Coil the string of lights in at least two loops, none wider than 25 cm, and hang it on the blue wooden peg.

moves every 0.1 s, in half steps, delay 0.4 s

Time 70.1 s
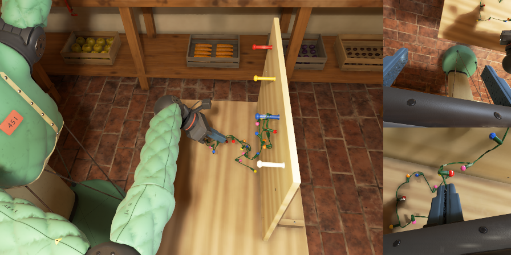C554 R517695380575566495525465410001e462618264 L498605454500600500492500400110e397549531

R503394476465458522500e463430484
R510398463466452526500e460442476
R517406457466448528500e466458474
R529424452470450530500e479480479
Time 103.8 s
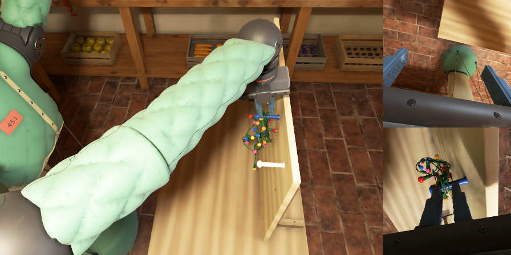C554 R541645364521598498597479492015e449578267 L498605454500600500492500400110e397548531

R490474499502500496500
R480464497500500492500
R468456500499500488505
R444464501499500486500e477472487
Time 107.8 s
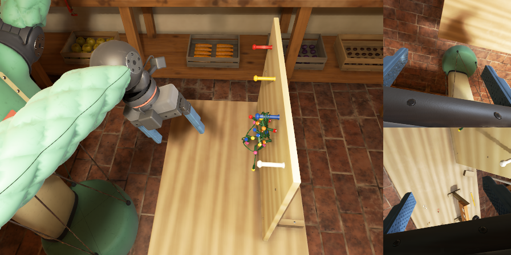C554 R489633340542591497590458493100e411567229 L498605454500600500492500400110e397549531

hold
hold
hold
hold
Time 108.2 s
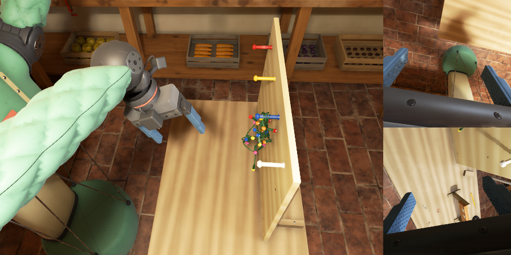C554 R489634340542591497590458493100e411567229 L498605454500600500492500400110e397549531

hold
hold
hold
hold
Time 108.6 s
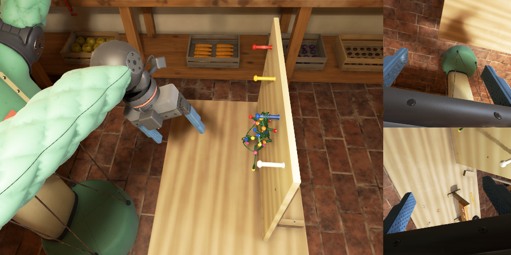C554 R489634340542591497590458493100e411567229 L498605454500600500492500400110e397549532

done
